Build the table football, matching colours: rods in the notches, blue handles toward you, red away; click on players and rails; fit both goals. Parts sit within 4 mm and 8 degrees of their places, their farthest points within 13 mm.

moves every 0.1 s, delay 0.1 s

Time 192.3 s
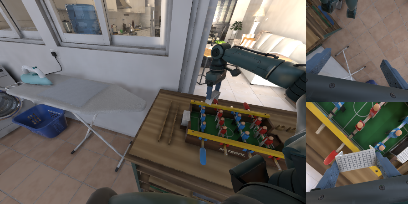C538 R580581370510599487419500442076e605534308 L423523260500600500407500463110e395482192 E478538

R515499487500518500500
R515500487500518500500
R511500490500514500500
R505500495500507500500
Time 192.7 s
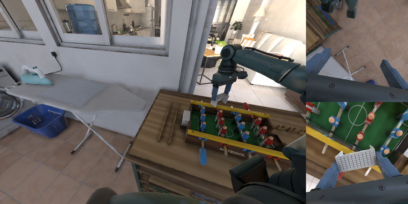C538 R586581365506599486407500464076e610535303 L423523260500600500407500463110e395482192 E478538

hold
R500500500
hold
R504500497500504500500
R509500492500512500500
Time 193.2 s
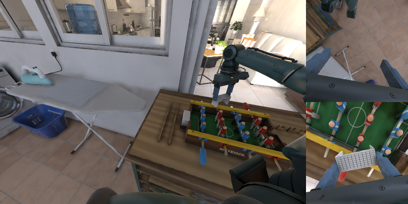C538 R586581364506599485406500466076e610536302 L423523260500600500407500463110e395482192 E478538

R514500488500517500500
R515499487500518500500
R515499487500518501500
R515500487500519500500
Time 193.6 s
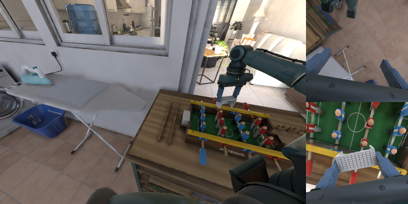C538 R592581359502599484400500490076e615537296 L423523260500600500407500463110e395482192 E478538

R515500487499519500500
R515500487499518500500
R514500487500518500500
R514499487500518500500
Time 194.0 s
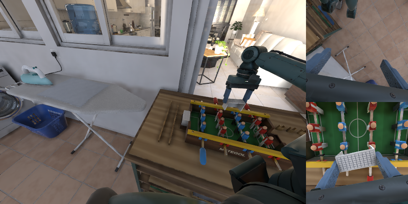C538 R598581353497599484402500518076e619538289 L423523260500600500407500463110e395482192 E478538

R515499488500519500500
R515500488500519500500
R515500488500518500500
R515500488500518500500
